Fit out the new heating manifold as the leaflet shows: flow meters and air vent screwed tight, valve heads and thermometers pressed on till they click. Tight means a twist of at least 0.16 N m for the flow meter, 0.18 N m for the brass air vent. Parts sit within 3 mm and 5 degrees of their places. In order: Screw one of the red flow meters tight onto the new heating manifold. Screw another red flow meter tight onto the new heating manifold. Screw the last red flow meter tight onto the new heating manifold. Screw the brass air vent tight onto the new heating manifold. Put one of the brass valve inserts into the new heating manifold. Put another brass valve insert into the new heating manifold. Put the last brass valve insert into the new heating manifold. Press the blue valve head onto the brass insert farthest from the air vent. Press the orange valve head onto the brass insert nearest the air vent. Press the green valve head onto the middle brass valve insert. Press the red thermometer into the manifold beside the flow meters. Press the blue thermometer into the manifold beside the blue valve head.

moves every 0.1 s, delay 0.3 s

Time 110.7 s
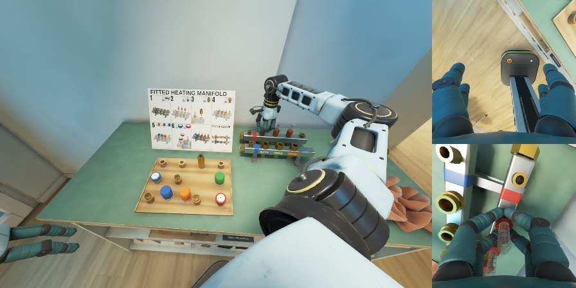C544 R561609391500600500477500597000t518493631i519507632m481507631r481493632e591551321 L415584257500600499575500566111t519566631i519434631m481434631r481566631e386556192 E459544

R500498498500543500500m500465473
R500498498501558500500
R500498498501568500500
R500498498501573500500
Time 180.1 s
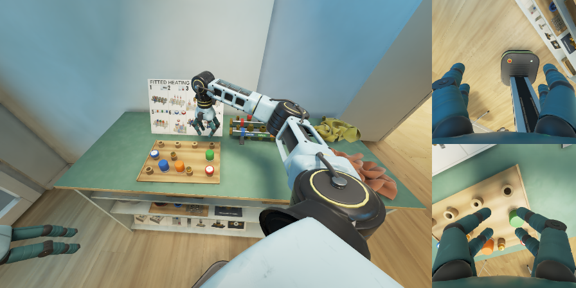C544 R488603377500600500595500469037t518474631i519526631m481526631r481474631e553560338 L416585257500600499575500566111t519566631i519434631m481434631r481566631e387557192 E459544

R442522473500445501500
R457522479500459501500
R473520486500472501500
R487513493501484501500
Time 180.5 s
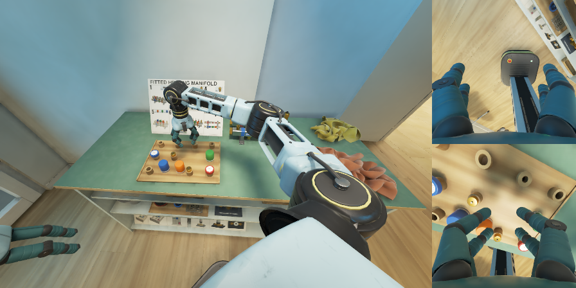C544 R466608367501600499590500543037t518474631i519526631m481526631r481474631e536561338 L416585257500600499575500566111t519566631i519434631m481434631r481566631e387557192 E459544

hold
hold
hold
hold
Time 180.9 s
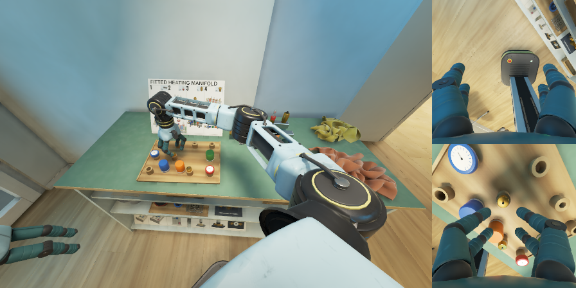C544 R455614362501600499569500573037t518474631i519526631m481526631r481474631e527563336 L416585257500600500575500566111t519566631i519434631m481434631r481566631e387557192 E459544

hold
hold
R502500500
hold
R502500500
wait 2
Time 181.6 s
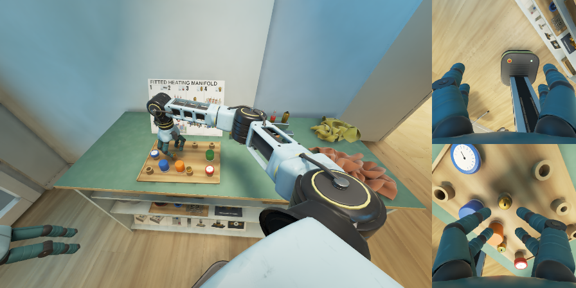C544 R454615362500600500566500576037t518474631i519526631m481526631r481474631e527563336 L416585257500600500575500566111t519566631i519434631m481434631r481566631e387557192 E459544

R501506499t500502500i500499500m500499500r500501500
R501513499
R501520499
R501523499t500506500i500494500m500495500r500505500
R501520499i500489500m500489500r500511500
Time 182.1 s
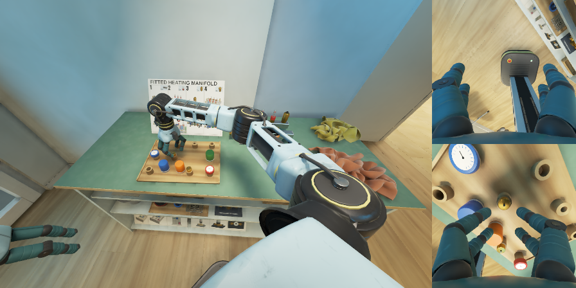C544 R455616362500600500566500575036t518474631i519526631m481526631r481474631e527563336 L416585257500600500575500566111t519566631i519434631m481434631r481566631e387557192 E459544

R501515500t500506500i500493500
Rt500506500i500494500m500495500r500505500
Rt500502500i500498500
R501501499t500508497i500487495m500490496r500510496
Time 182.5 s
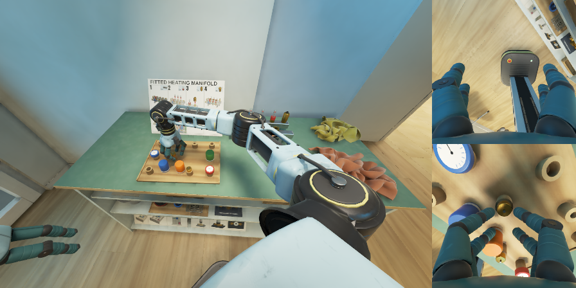C544 R455623362500600500566500576024t518480631i519520631m481520631r481480631e527566336 L416585257500600500575500566111t519566631i519434631m481434631r481566631e387557192 E459544

Rt500515493i500476489m500479490r500520490
Rt500516492i500474487m500478489r500522489
Rt500516493i500475488m500484492r500516492
R501498499t500515494i500476489m500489495r500511495
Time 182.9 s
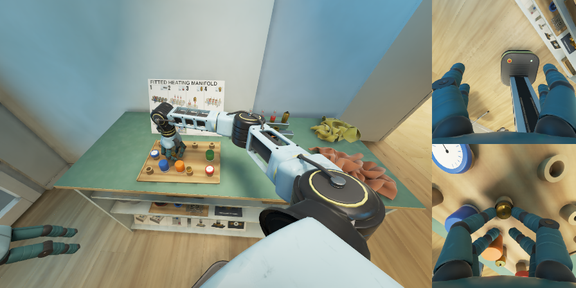C544 R455625362500600500566500576018t518483631i519517631m481513630r481487630e527567336 L416585257500600500575500566111t519566631i519434631m481434631r481566631e387557192 E459544

R501493499i500475489r500511495
R501486500
R502477500i500476489
R506471501
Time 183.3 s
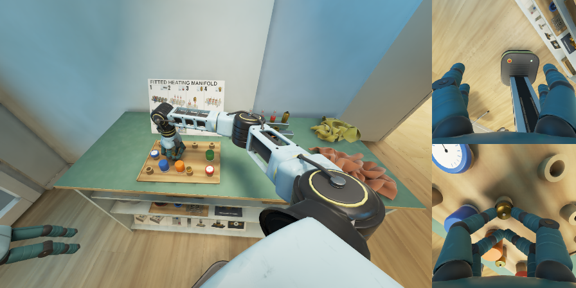C544 R455625362500600500566500575017t518484630i519516631m481506627r481494627e527567336 L416585257500600500575500566111t519566631i519434631m481434631r481566631e387557192 E459544

R520464505500501500500t500514495m500490495r500510495
R536461510499503500500i500477490
R552463514499505500500
R562468517499507500500t500513495i500478490m500491495
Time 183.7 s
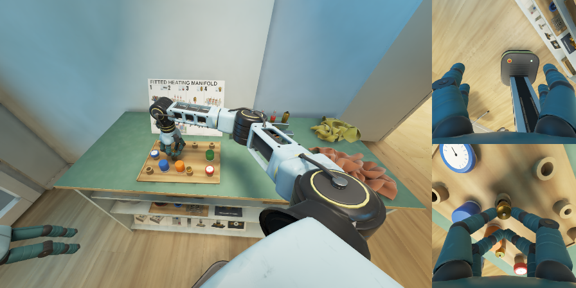C544 R456618362500600500566500576017t518484630i519517631m481506627r481494627e528565336 L416585257500600500575500566111t519566631i519434631m481434631r481566631e387557192 E459544

R568473519500508500500m500491496r500509496
R570478520500509499500t500513496i500478491
R571481520500510499500m500492496r500508496
R572484520499510499500
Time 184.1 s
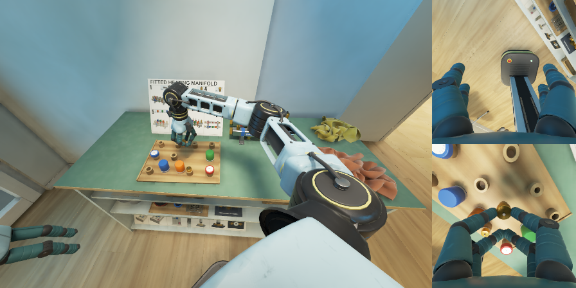C544 R471607367499600500570500572017t518484630i519517631m481506627r481494627e540561339 L416585257500600500575500566111t519566631i519434631m481434631r481566631e387557191 E459544

R573486520499510499500t500512495i500480491r500508496
R574487521499510499500t500512496i500481492m500494497r500506497
R574489521500510499500t500511496i500482493m500495498r500505498
R573490521500510500500t500510497i500483493
